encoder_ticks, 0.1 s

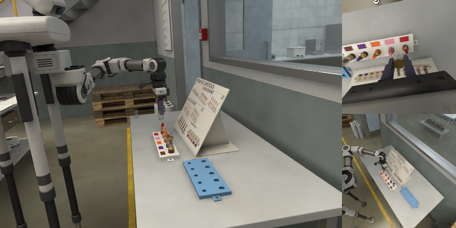R joints -75 101 82 125 77 90 125, 620 73 138, 0 1 -100, -6 100 1, 25. Torso joints 651. Base. Camera 479 -1170 459, 14 95 -26, 98 -17 -7
1200,3194,2985,3471,2925,3075,3474,25,651,0,0,2048

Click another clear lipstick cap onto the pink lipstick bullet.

1247,3194,2995,3473,2930,3067,3454,0,651,0,0,2048
